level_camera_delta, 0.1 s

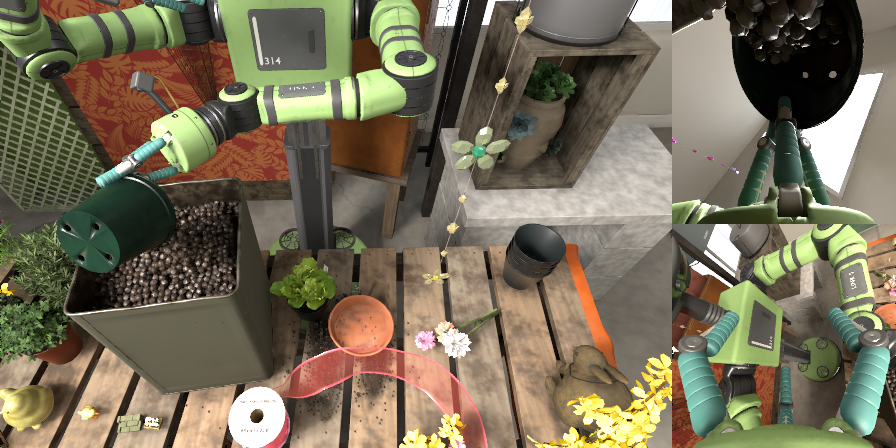R -207 224 638, 80 48 36, 38 5 -92, 102. L -308 371 378, -65 -3 -76, 76 -4 -65, 8. Camera 867, -1 78 63, 100 2 0

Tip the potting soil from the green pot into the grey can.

R500500500 L496507515479500488493
